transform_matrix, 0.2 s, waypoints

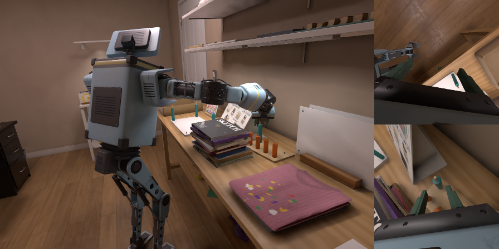R 358 -665 142, 54 25 -80, 40 -92 -2, 46. L 363 295 295, 2 2 -100, 100 -2 2, 110. Base. Camera -791 -989 535, 77 56 -31, 56 -82 -7
right matrix: 0.740 0.400 0.541 0.358 0.311 -0.916 0.252 -0.665 0.597 -0.018 -0.802 0.142; gripper: 0.046
left matrix: 0.019 1.000 0.024 0.363 1.000 -0.020 0.018 0.295 0.018 0.023 -1.000 0.295; gripper: 0.110
base: 0.000 0.000 0.000

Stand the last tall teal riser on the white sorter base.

right matrix: 0.751 0.392 0.532 0.366 0.313 -0.920 0.236 -0.664 0.582 -0.011 -0.813 0.129
left matrix: 0.019 1.000 0.024 0.363 1.000 -0.020 0.018 0.295 0.018 0.023 -1.000 0.296
